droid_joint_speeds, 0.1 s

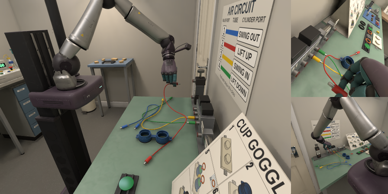R joints -34 41 -7 87 -35 68 135, 548 136 159, 12 0 -99, 6 -100 1, 1, tips 18 35 105, 19 57 107, 7 45 62, -10 43 56, -22 42 51. Torso joints 757. Base. Camera 585 -603 454, -23 87 -43, 97 22 -7

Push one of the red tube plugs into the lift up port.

[-0.15, 0.55, 0.08, -0.49, 0.09, 0.03, 0.13, 1.00, 0.000, 0.000, 0.000, 0.000, 0.000, 0.000, 0.000, 0.000, 0.000, 0.000, 0.000, 0.000, 0.000, 0.000, 0.000, 0.000, 0.000, 0.000, 0.00]
